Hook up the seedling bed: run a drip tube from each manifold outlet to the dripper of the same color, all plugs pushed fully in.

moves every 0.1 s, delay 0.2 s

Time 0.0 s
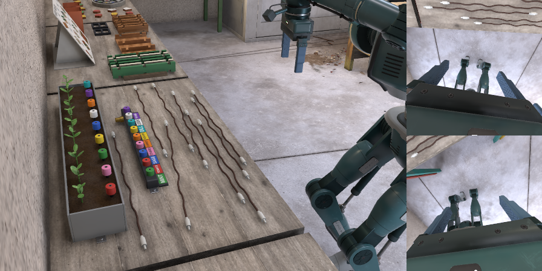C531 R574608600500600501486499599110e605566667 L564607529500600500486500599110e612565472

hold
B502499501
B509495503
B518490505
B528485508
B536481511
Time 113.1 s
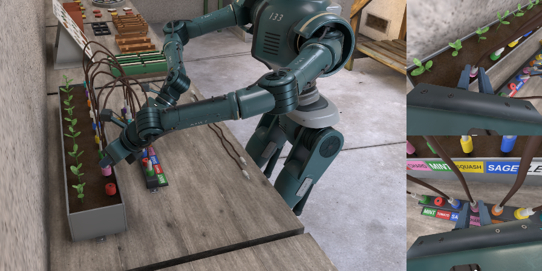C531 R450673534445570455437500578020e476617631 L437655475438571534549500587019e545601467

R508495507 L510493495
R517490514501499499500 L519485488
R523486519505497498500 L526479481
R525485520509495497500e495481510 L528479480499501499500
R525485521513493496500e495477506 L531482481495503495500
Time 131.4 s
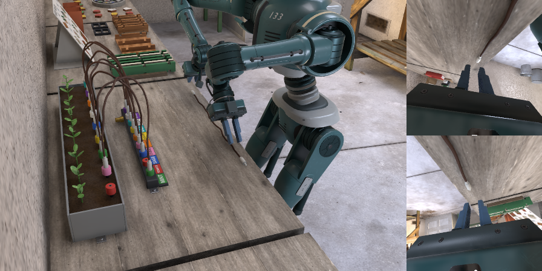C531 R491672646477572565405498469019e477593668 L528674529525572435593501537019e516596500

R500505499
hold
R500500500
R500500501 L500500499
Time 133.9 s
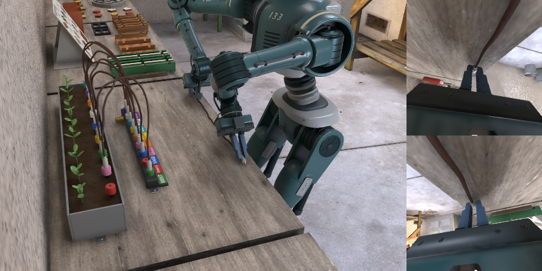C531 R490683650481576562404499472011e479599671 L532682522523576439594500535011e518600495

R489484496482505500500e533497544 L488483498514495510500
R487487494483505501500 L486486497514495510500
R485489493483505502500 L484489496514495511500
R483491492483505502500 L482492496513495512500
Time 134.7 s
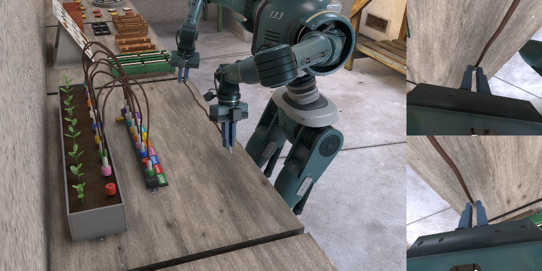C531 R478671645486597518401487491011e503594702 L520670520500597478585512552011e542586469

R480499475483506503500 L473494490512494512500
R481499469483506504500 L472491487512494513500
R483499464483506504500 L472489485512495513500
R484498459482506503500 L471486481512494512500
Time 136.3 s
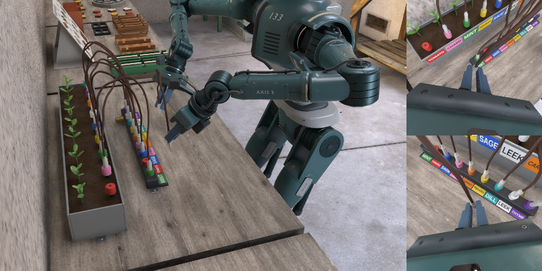C531 R464665570464577447412490546011e479602673 L478642484441577525548508587011e584590455

R504494447494507499500 L469499475504493503500
R504494447495507499500e494508448 L469500475504493502500
R503494448496507500500 L469500475503493502500
R503495447497507500500 L470502475502493501500
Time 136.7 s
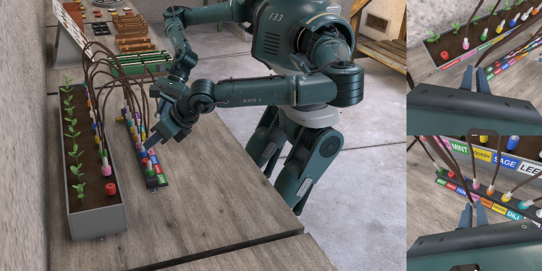C531 R465662546460573445417497556011e474609652 L465640473436572525539503592011e576591455

R501496448498507499500 L470503476502493501500
R494498450498505500500e509502450 L471505476
R488502454499503500500e511501455 L473509478
R484509465e510502468 L480515484
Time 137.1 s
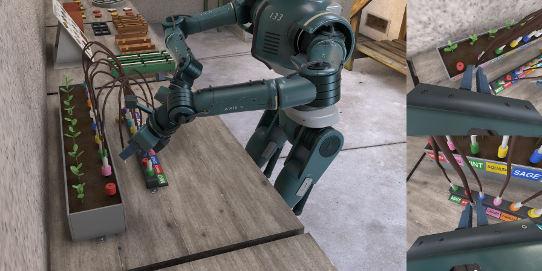C531 R466660523455571446424500565011e475612628 L452641462432570522530500595011e565592458

R484514477 L488518491
R489514490 L495514496
R496511497 L499509499
R499506500
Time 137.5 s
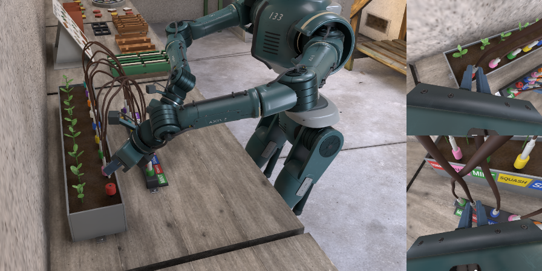C531 R460664509454571447425501566011e480613612 L444647456432570522530500595011e554597461

hold
hold
hold
R498502500 L501502500
R498504500 L501504499
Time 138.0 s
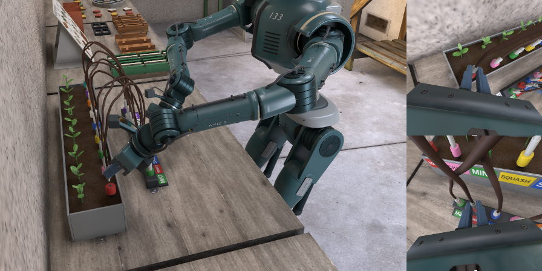C531 R459667509453571447425500566011e480615612 L444649456432570521530500595011e554598462

R499506500 L501507499
R499508500 L500508500
R500511500 L500511501
R500511500 L500512500
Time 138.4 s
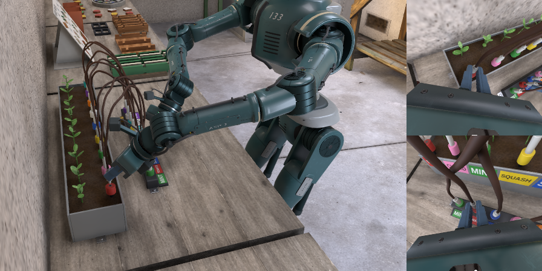C531 R458669509453571447425500566011e481616612 L444651455432570521530500595011e554599462

R499508500 L500508500
hold
R499505500
hold
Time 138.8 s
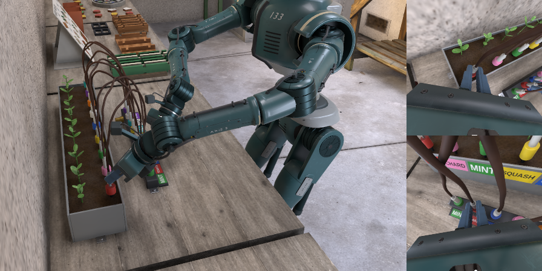C531 R459671509453570446425500566011e481618611 L444653455431569521530501595011e553601462

R499505500 L500508500500500498500
R499509500502500499500 L500511500499500497500
R499514500502500498500 L500515500499500496500
R499519501503500497500 L500520500
R500522501 L501525500500501496500e495503504
R500522501 L501527500e494503504
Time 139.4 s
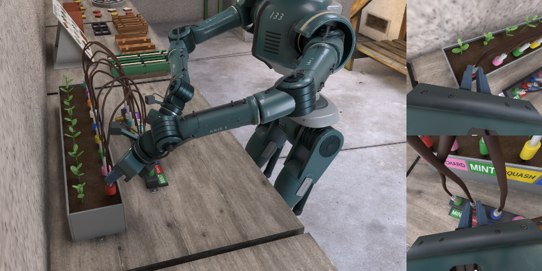C531 R459672509453570446425500566011e482618611 L444653455432570520529501596011e553601462

R500524501 L501529500499500494500e494507504
R500525501 Le494509503
R500524501 L501528500500501494500
R500517501 L500520500501501495500
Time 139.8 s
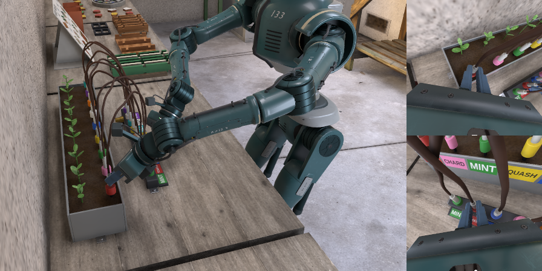C531 R459673509453570446425500566011e482619611 L444654455431569520529501596011e552601462

R499509500503500497500 L500511500501501496500
R499504500502500498500 L500506500500501497500
R499501500501500499500e499496500 L500503500500501498500
R499500500e499495499 L500502500
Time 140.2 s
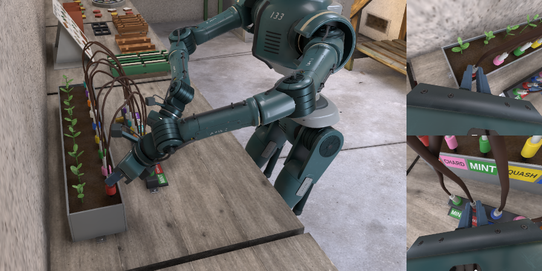C531 R459673509453570446425500566011e482619611 L444654455431570520529501596011e553602462

hold
L500502500500500500500
hold
hold
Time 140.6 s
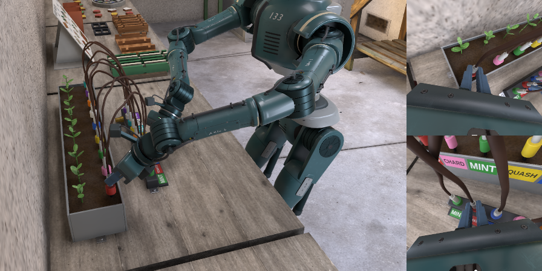C531 R458673509453570446425500566011e481618611 L444654455432570521530500595011e553601462

L500506500499500498500
L501511500499500497500
L501517500499500497500
L501523500499500496500e493504504
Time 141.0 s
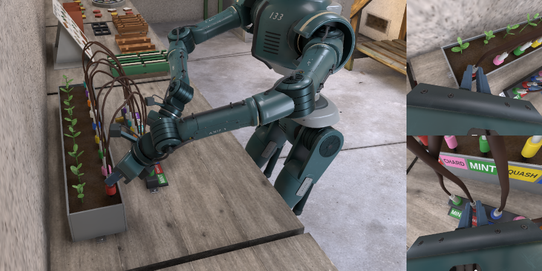C531 R458673509453570446425500566011e482618611 L444654455432571521530500595011e553601462

R500500500 L501527499e491506504
L501530500e492508504
hold
R498502498 L498503498500500499500
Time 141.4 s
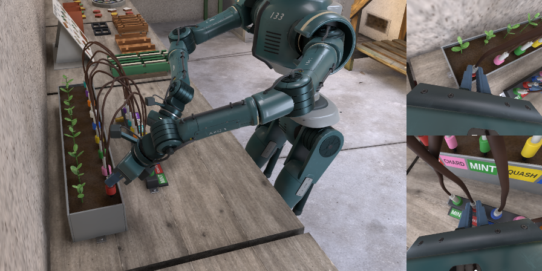C531 R458673509453570446425500566011e482619611 L444655455432570521529501596011e552601463

hold
R498502499500500500500
hold
hold
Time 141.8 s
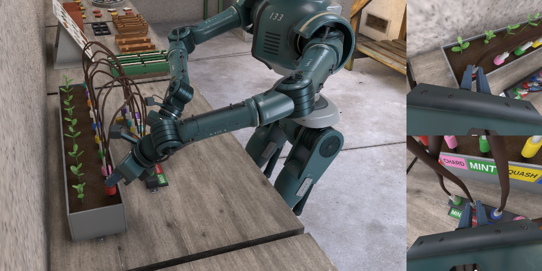C531 R458673509453571447425500566011e482618611 L444655455432570521530500595011e553602462

R498502499500500500510 L498503499500500500510
R498502499500500500509 L498503499500500500508
hold
hold
hold
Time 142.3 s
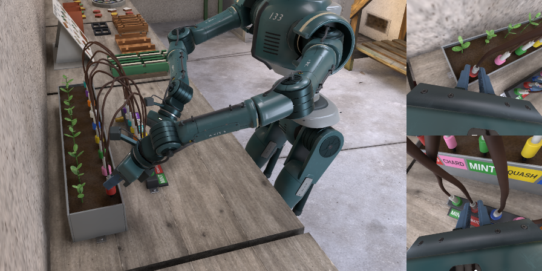C531 R458673509453571447425500566020e482618611 L444656455432570521530500595019e552602462

hold
R500501500
hold
hold
R506494507 L508494498
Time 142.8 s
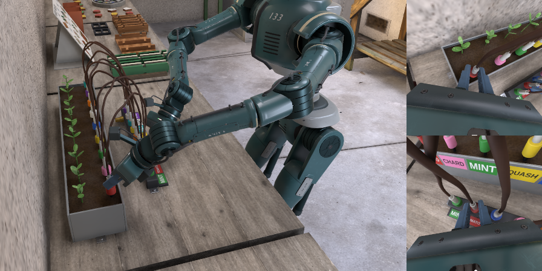C531 R458673509453571447425500566020e482619611 L444656455432570521530500595019e552602462

R513487514 L518487495
R521480520 L528480494
R526478522 L534478495
R529478523e492490517 L537478496e540485488
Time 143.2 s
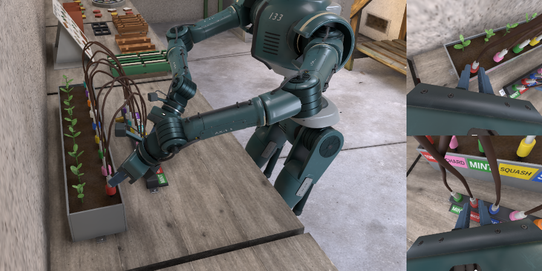C531 R462670513453570446425500566020e480618614 L449652454432570521530500595019e557600460

R530479523e493489515 L538478498
R531479523e495491512 L538478499
R530480521e496493510 L536480499
R525485517e498495505 L530485499
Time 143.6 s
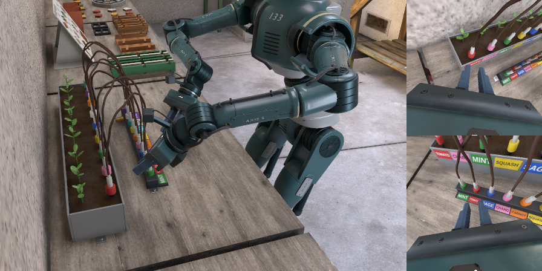C531 R473661522454570446425500566020e477614622 L463643452432570521530500596019e574594455

R518489512e499496502 L522489500
R509494506 L510494500
R503498502
hold
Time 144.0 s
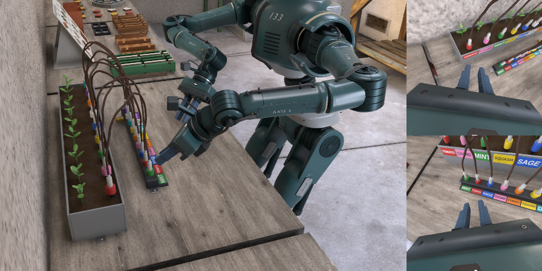C531 R484654529453570446425500566020e475612625 L476636452432570521530500595019e588593454

L500500500
R500500500500500501500
hold
hold
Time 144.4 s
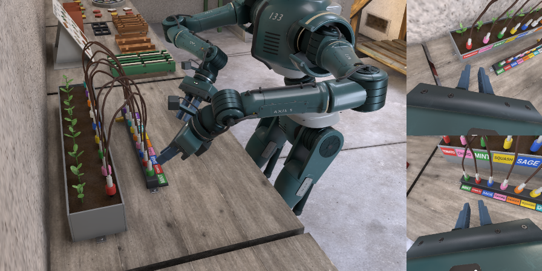C531 R485653530453571446425500566020e475611625 L477636452432570521530500595019e588593454

hold
hold
hold
hold
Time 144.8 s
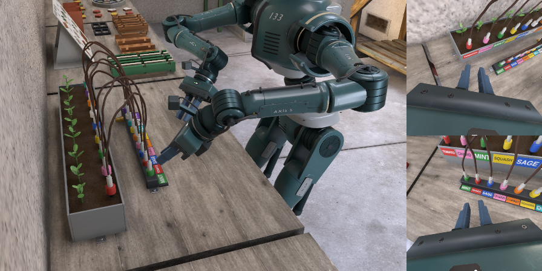C531 R485653530453570446425500566020e475611625 L477636452432570521530500595019e588593454

hold
hold
hold
hold
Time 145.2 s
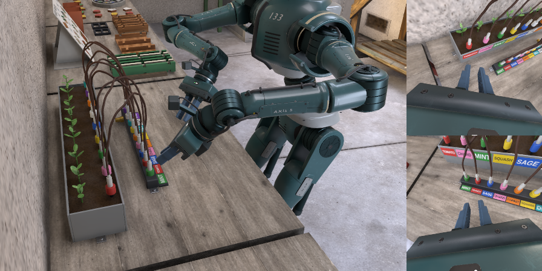C531 R485653530453570446425500566020e475611625 L477636452432570521530500595019e588593454

done
